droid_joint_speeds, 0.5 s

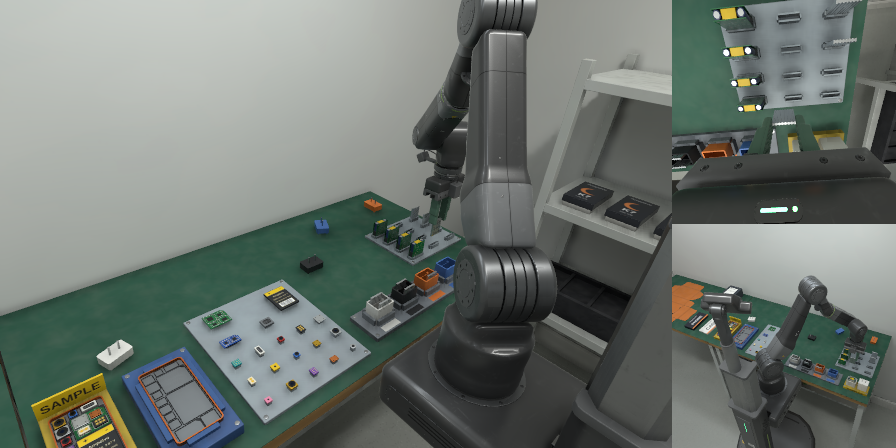R joints 37 41 91 0 48 -37, 403 -343 113, 0 -1 -100, 0 -100 1, 32. Torso joints 475. Base. Camera -154 569 643, 63 -61 -48, -66 -74 6

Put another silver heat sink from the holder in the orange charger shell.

[-0.26, -0.39, 0.65, 0.00, -0.26, 0.26, 0.80, 0.000, 0.000, 0.000, 0.000]
